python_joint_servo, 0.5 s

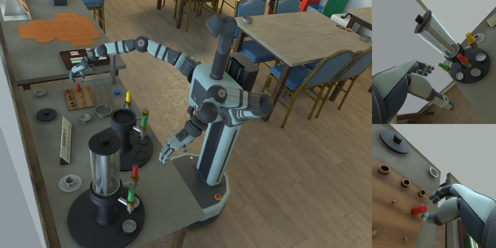R joints 112 47 21 47 19 -23 -43, 615 -568 826, 1 1 -100, 94 -34 0, 34, tips 12 16 104, 20 62 105, 5 63 105, -8 34 56. L joints 169 41 27 80 64 -34 -58, 502 399 1141, 0 0 -100, -100 -6 0, 81, tips 13 10 103, 18 -89 104, 3 -89 105, -11 -90 102. Torso joints 625. Base. Camera 918 996 1939, -45 -60 -66, -87 47 16
right.servo_j([1.952, 0.815, 0.360, 0.819, 0.332, -0.405, -0.746])
right.gripper.move(0.034)
right.move_thumb(0.012, 0.016, 0.104)
right.move_index(0.020, 0.062, 0.105)
right.move_middle(0.005, 0.063, 0.105)
right.move_ring(-0.008, 0.034, 0.056)
left.servo_j([2.944, 0.719, 0.468, 1.389, 1.117, -0.590, -1.014])
left.gripper.move(0.081)
left.move_thumb(0.013, 0.010, 0.103)
left.move_index(0.018, -0.089, 0.104)
left.move_middle(0.003, -0.089, 0.105)
left.move_ring(-0.011, -0.090, 0.102)
torso.move(0.625)
base.move(0.000, 0.000, 0.000)

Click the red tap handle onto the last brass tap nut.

right.servo_j([1.863, 0.813, 0.384, 0.789, 0.280, -0.384, -0.723])
right.move_middle(0.005, 0.062, 0.105)
right.move_ring(-0.008, 0.034, 0.055)
